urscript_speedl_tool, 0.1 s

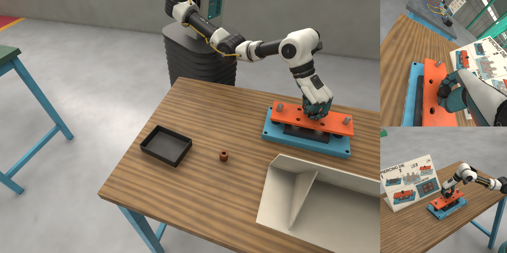R 356 541 528, 0 100 -3, 62 -3 -79, 14, tips 15 33 124, 25 64 125, 5 60 125, -10 43 56, -22 42 51. Base. Camera 637, -5 74 67, 100 7 0

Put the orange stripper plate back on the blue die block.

speedl(in_tool([0.000, 0.000, 0.000, 0.00, 0.00, 0.00]), a=5)
rq_move(255)
set_thumb([0.000, 0.000, 0.000])
set_index([0.000, 0.000, 0.000])
set_middle([0.000, 0.000, 0.000])
set_ring([0.000, 0.000, 0.000])
set_little([0.000, 0.000, 0.000])
set_base([0.000, 0.000, 0.00])
